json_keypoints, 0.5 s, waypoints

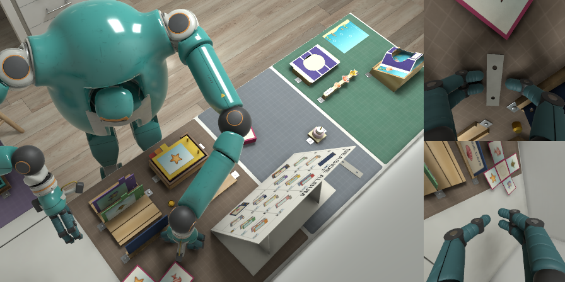R 467 -208 999, 60 15 -78, 79 0 61, 13, tips 0 -15 146, 12 15 147, -12 14 147. L 537 67 802, -1 0 -100, -48 -88 1, 34, tips 0 26 130, 12 -25 130, -12 -25 131. Base. Camera 843 -31 2016, -44 23 -87, 35 93 6
{"right": {"points": [394.5, -225.9, 1092.9, 453.7, -207.9, 988.8, 479.7, -207.9, 1008.7], "thumb": [0.0, -15.4, 145.7], "index": [11.5, 14.5, 146.5], "middle": [-11.5, 14.4, 146.6]}, "left": {"points": [538.0, 67.1, 921.5, 523.9, 43.4, 801.7, 549.6, 90.4, 801.4], "thumb": [0.0, 26.0, 129.7], "index": [11.5, -24.6, 130.4], "middle": [-11.5, -24.7, 130.5]}, "base": [0.0, 0.0, 0.000]}

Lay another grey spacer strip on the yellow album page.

{"right": {"points": [394.5, -226.0, 1092.5, 453.6, -208.0, 988.4, 479.6, -208.0, 1008.3], "thumb": [0.0, -15.2, 145.6], "index": [11.5, 13.7, 146.5], "middle": [-11.5, 14.1, 146.6]}, "left": {"points": [538.0, 66.9, 919.7, 527.3, 49.1, 799.8, 546.3, 84.4, 799.5], "thumb": [0.0, 19.0, 129.6], "index": [11.5, -17.4, 130.0], "middle": [-11.5, -17.6, 130.1]}, "base": [-0.3, 0.1, 0.000]}
